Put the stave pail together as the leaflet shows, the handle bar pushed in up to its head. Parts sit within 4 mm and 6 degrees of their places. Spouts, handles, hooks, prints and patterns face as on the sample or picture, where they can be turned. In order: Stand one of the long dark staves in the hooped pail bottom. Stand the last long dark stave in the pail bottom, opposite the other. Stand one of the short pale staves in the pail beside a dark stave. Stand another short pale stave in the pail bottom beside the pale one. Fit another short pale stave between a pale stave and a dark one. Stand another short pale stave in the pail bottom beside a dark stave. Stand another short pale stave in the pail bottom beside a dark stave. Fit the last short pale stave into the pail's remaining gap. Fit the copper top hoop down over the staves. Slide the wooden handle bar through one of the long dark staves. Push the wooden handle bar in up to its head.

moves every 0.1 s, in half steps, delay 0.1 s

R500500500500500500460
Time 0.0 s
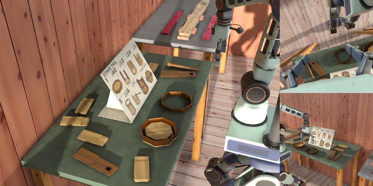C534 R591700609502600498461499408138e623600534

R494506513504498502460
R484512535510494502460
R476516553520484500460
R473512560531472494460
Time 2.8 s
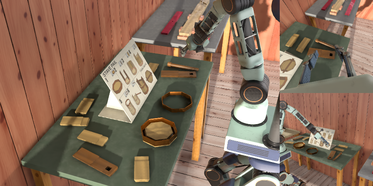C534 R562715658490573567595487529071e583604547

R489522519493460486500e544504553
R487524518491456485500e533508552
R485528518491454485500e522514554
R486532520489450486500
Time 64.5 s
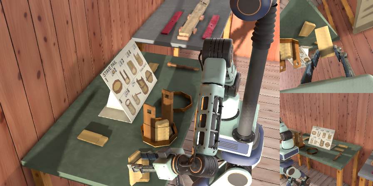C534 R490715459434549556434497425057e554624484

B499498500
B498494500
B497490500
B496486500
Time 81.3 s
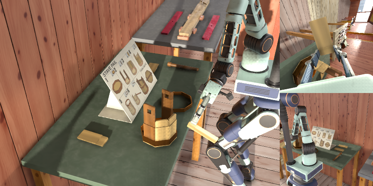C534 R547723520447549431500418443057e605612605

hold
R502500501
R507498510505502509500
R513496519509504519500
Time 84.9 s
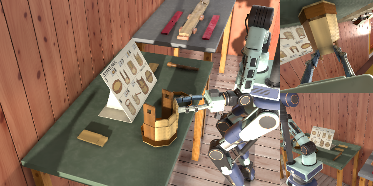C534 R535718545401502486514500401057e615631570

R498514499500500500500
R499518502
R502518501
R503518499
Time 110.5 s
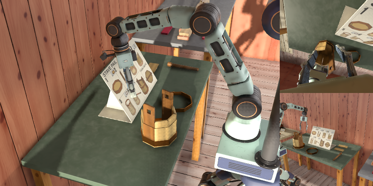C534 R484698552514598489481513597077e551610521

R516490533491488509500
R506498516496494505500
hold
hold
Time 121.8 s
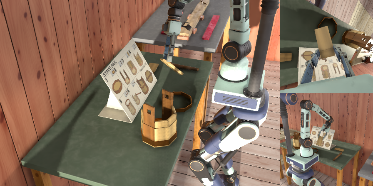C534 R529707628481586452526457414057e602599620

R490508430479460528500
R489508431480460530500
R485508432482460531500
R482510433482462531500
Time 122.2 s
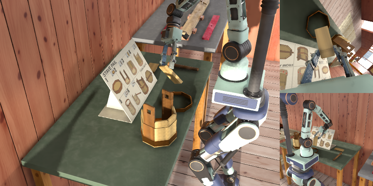C534 R527709613482573433560454434057e596601625

R478510433483462532500
R475510434483460534500
R471510434483460534500e441530548
R467510432483460534500
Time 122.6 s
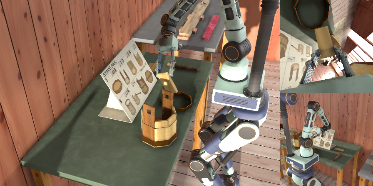C534 R522711598489559420585465462057e585604632

R462510433484462535500
R460512427484462535500
R460516429486466531500
R462516433488470526500
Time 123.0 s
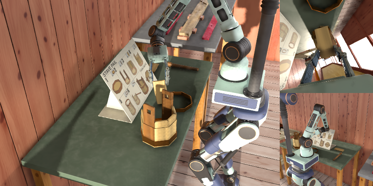C534 R514714582501547412599486494057e570614641

R475514445493480516500
R487512461497490507500
R496508479500498504500
R500504489
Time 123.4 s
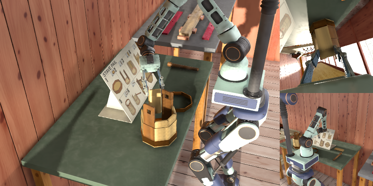C534 R509716571511542410599498511057e558622643

R500502496500500500500
hold
hold
hold
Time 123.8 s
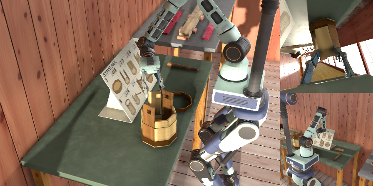C534 R508717569511542410599500511057e558622643

hold
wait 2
R504506486500502500500
R508512473497502501500
R508512473
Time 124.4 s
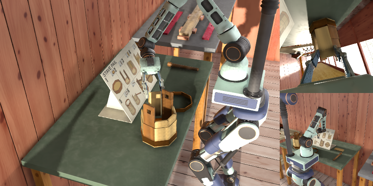C534 R509718567510542410599500511057e557622643

R502510486
R501510494
R501514498
R500516500
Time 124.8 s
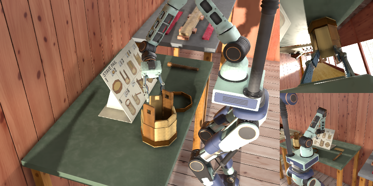C534 R509721564509541409599500510057e556623643

R500518500
R501518503
R501518503
R499512502
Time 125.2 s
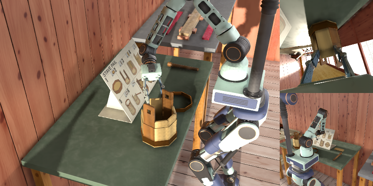C534 R510724564509541409599500510057e554626644

hold
hold
R500510496504502500500
R500516491508502501500
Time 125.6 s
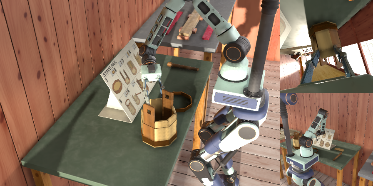C534 R510725564510541409599500511057e553627644

R500522489508500501500
R501524494
R499524497
R499524497
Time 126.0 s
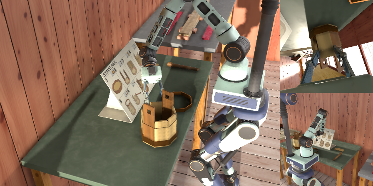C534 R510729563509544411599500510057e552627643

R501524498
R501526498
R501516498
R501506498
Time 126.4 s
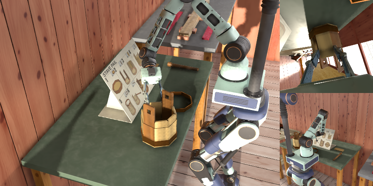C534 R510729563510542410599500510057e550629644

R501504498
hold
hold
hold
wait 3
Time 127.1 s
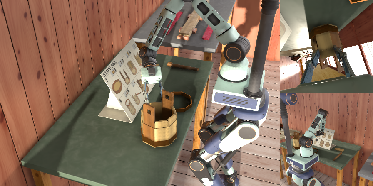C534 R510729563509544410599500510057e552627644

R500500500500500500500
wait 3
R500500500500500500520
hold
hold
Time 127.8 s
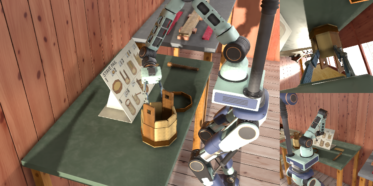C534 R510729563509544410599500510064e552627644

hold
R500500509502500501500
R500496535504500500500
R505490566507502499500
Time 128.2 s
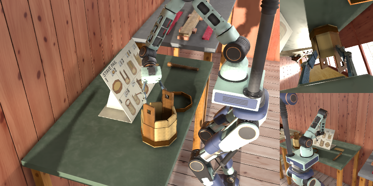C534 R510728565509544411599500510077e552627644

R515486597513506499500
R527484620521508498500
R538486625526510496500
R543490623528514495500
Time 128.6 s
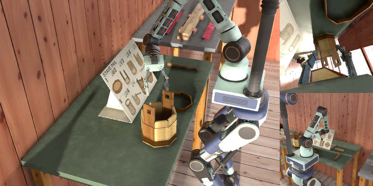C534 R514725587505555416600498505077e562620645

R547494620533516495500
R547496620535516496500
R542498620537516497500
R539502623538518498500
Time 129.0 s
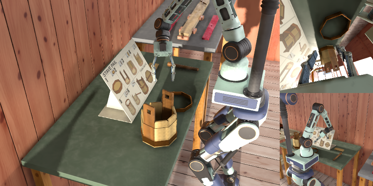C534 R523724613497573432600496491077e579609640

R532506624538518498500
R523510624539518496500
R510516628540518494500
R498520626537518495500
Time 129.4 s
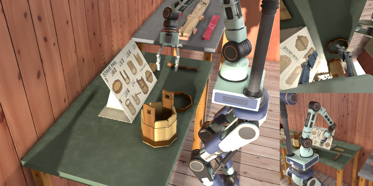C534 R529725640490589456597499476077e589604634

R481528625538516493500
R465534620536514492500
R447542612535510491500
R437550601533504491500
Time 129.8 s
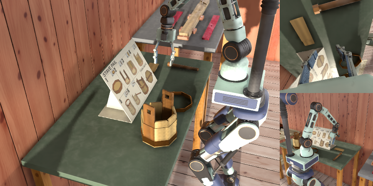C534 R525732666491598481594502465077e585606637

R431554581526500490500e412546524
R437552557519498491500
R454546534514498493500
R475534517508498497500
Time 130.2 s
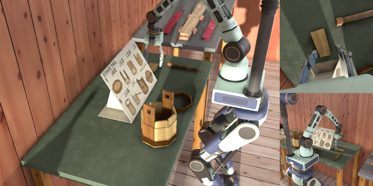C534 R512742682499600497594500466077e568615644

R487516505504498500500
hold
hold
R500502500
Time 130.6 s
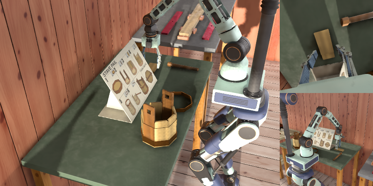C534 R509745683500600500594500466077e563618645

hold
hold
hold
R501514507
R502528514
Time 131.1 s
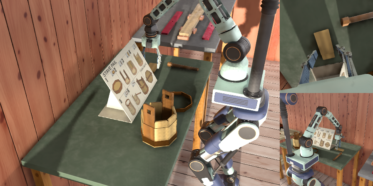C534 R509746683500600500594500466078e563618645

R502534510
R501526503
R500514500
hold
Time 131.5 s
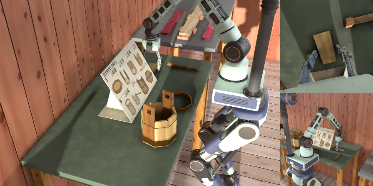C534 R510752685500600500594500466078e561621647

hold
hold
R500500500500500500460
R500500500500500500460
R500500500500500500460
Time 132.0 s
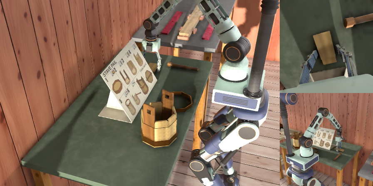C534 R510752685500600500594500466077e561622648

R500500500500500500460
R500500500500500500490
R500500500500500500490
R504486500502500501490
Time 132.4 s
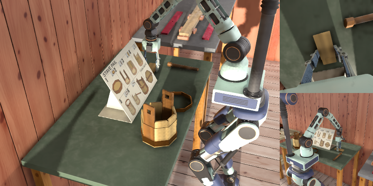C534 R510752685500600500594500466059e561622648

R511462500504500502500
R528434497509498504500
R548412491513492506500
R566418471514488504500
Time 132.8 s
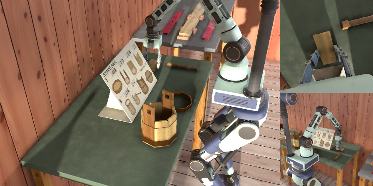C534 R513745685498600503594503467059e567616643

R580450444509484500500
R577496421502488496500
R568534408494498493500
R553558412488506492500
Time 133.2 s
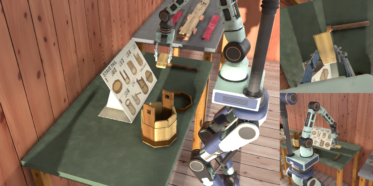C534 R528734674495599510597507477059e584604630

R540568421485512493500
R526562442486514496500
R514550465492510499500
R506536483496506500500
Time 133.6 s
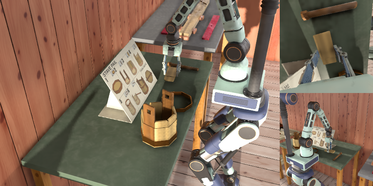C534 R538747657500600502595501469059e581605630

R501522494
R501510498
hold
hold
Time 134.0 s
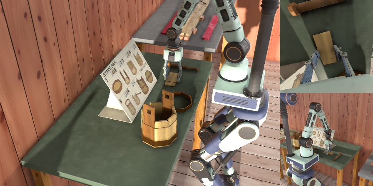C534 R538752655500600500594500467059e578607632

R500502500500500500518
hold
hold
hold
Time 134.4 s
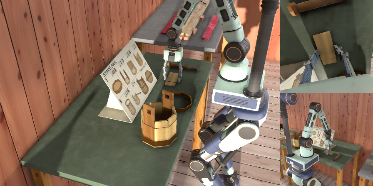C534 R538753655500600500594500467069e578607633

hold
hold
R501488498502498496500
R502468495506496492500
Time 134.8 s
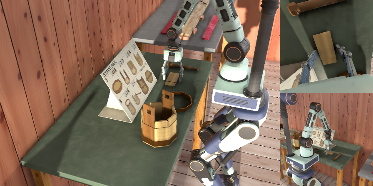C534 R539752655500600500594500467077e578607633

R503454488515492487500
R505450485524492480500
R504458486532494477500
R500472489538496480500
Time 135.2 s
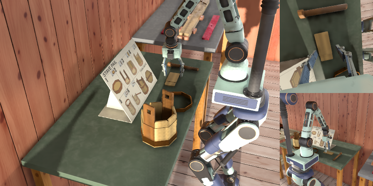C534 R539743652511598514596493471077e581604624

R500482491541498483500
R497490492542500484500
R493498490544500485500
R492506488548502486500
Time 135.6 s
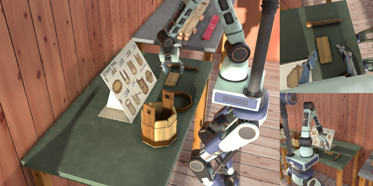C534 R539739651523587543595490470077e575606615

R491512485549502489500e419552426
R488516483550502492500
R487518481547500493500
R488520479545500494500
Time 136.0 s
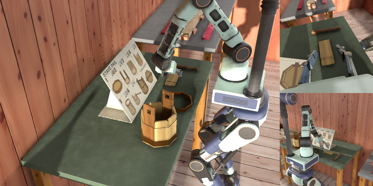C534 R537741647530564571594494466077e558617600

R488520477537498495500
R490520482526498496500
R495514491513498499500
hold
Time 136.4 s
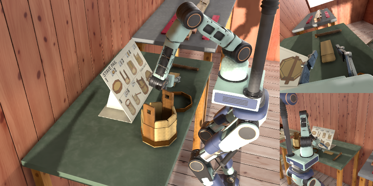C534 R534745643531543585594500466077e546633585

R501502498
hold
R500500500500500500500
hold
R500500500
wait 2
R499510502
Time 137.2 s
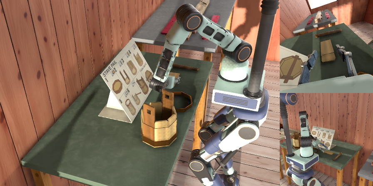C534 R534746643530542585594500467077e545634583

R500520504
R500524504
R499524502
hold
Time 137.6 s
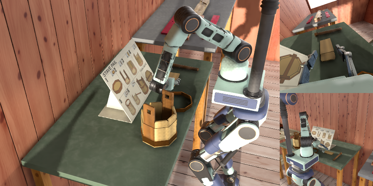C534 R534749644530542585594500467077e543637583

R500504500
hold
hold
R500500500500502500460
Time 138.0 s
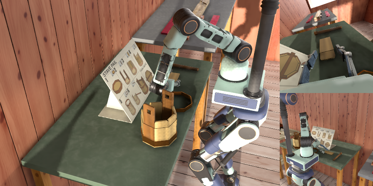C534 R534751644530542585594500467077e542639582

R500500500500502500460
R500500500500500500460
R500500500500500500460
R500500500500500500460
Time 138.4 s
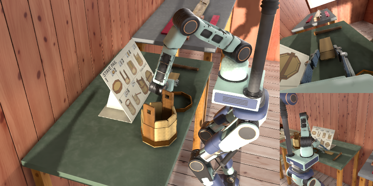C534 R534751644530542585594500466058e542639582

R500500500501500498490
R500496500498500499490
R499474502494498499490
R497446501488498497500
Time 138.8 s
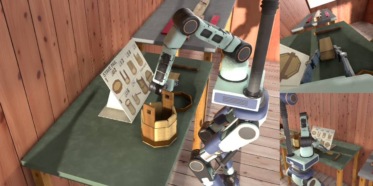C534 R534750644531543585594500466057e542638583

R489420495476494496500
R481404485462488496500
R474408471456482495500
R469422457456480495500
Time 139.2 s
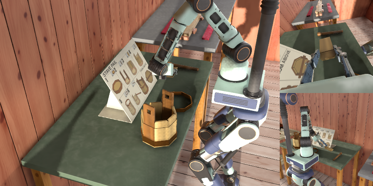C534 R531732641526561575596490475057e557619594

R461438445458476496500
R457446435458474496500
R453454428458472496500
R451462423458470496500
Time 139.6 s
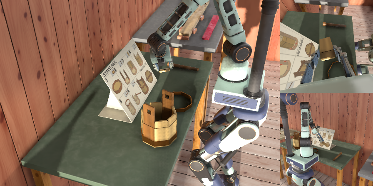C534 R523719629516582555598483497057e576606605

R450468420459468494500
R448474415460466495500
R447480413460466495500
R448484411459468493500
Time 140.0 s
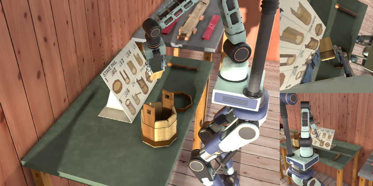C534 R512712611508595531595483527057e581604608

R445490409461468489500
R445496407461468489500
R447500408460468486500
R446502405460468486500e421542500
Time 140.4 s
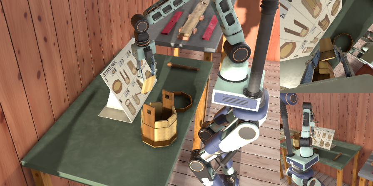C534 R500710591512599505584487553057e572607609

R449510404459470484500e413554498
R453516404461472480500e405566501
R464522414463478479500e411572502
R479526420469484482500
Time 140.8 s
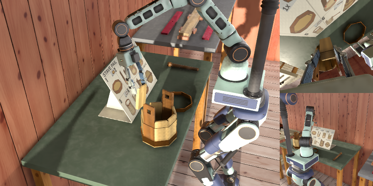C534 R490712570527594481568495573057e554619609

R499524440479490488500
R512518464489496495500
R514512480495498498500
R507506490
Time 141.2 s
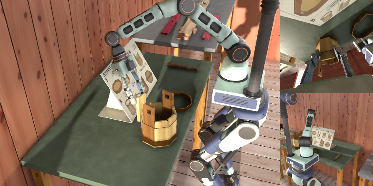C534 R490716559536588470563500578057e543629608

hold
R503500499
hold
hold
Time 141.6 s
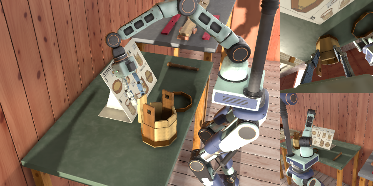C534 R490717558537588470563500578057e543629608

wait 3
R510504493500502500500
R518506484
R518506484
R511508490
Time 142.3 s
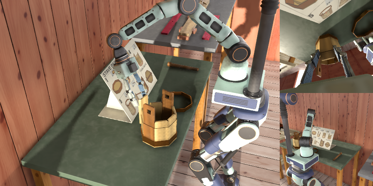C534 R492717556536588470564500577057e544628607

R504512495
R501514498
R500516500
R499518502
